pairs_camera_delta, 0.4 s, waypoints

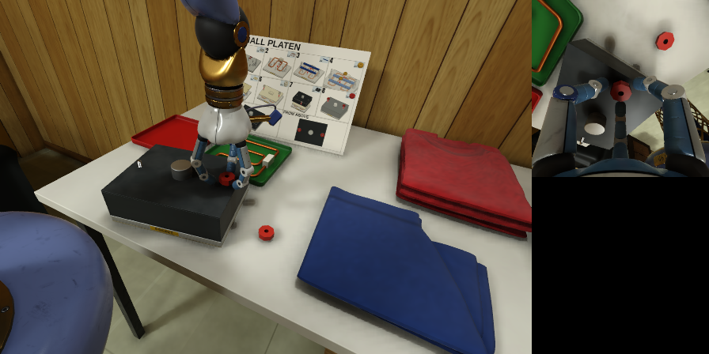R -76 -3 522, -7 80 60, -21 58 -79, 40, tips 0 -28 147, 25 14 146, -24 14 147. Camera 416, 7 -80 -60

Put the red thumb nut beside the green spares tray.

position x=+0 y=+0 z=+0 rotation rx=-0.2 ry=+2.0 rz=+1.5 grip=-8 thumb thumb_x=+0 thumb_y=+5 thumb_z=+0 index index_x=-4 index_y=-2 index_z=+0 middle middle_x=+4 middle_y=-3 middle_z=+0
